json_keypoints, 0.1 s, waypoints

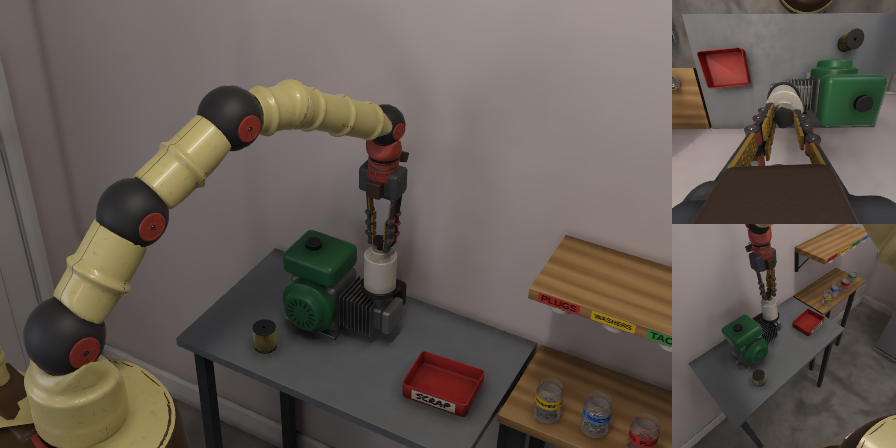R 781 -9 296, -1 1 -100, -27 96 1, 29. Camera -454 -1113 1483, 58 58 -57, 70 -71 -1
{"arm": {"points": [782.3, -10.2, 415.8, 788.0, -33.0, 295.6, 774.8, 14.1, 296.0]}}

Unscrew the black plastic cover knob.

{"arm": {"points": [781.5, -10.3, 416.5, 797.1, -20.4, 296.4, 764.6, 1.1, 296.7]}}
